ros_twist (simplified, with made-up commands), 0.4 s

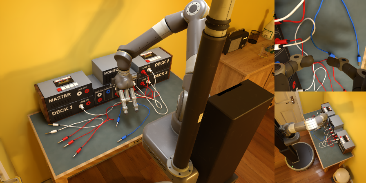R 513 42 106, -3 6 -100, -99 15 4, 29, tips 0 -27 158, 30 124 157, 0 25 160, -30 124 157. Camera -363 570 996, 63 -45 -63, -55 -83 4

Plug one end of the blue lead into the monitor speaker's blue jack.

twist: {linear: {x: -0.068, y: 0.085, z: -0.068}, angular: {x: -0.10, y: 0.03, z: 1.20}}
gripper: {position: 0.029}
thumb: {thumb_x: 0.000, thumb_y: 0.000, thumb_z: 0.000}
index: {index_x: 0.000, index_y: 0.000, index_z: 0.000}
middle: {middle_x: 0.000, middle_y: 0.000, middle_z: 0.000}
ring: {ring_x: 0.000, ring_y: 0.000, ring_z: 0.000}
